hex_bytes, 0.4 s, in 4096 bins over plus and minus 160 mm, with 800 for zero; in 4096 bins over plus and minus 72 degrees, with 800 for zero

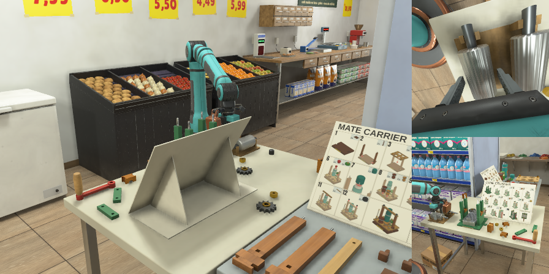R 101 539 1608, 0 100 0, 73 0 -69, 73. Base. Camera 1401, 0 31 95, 100 0 0

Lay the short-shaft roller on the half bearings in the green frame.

7FC80978380080080096A800800800
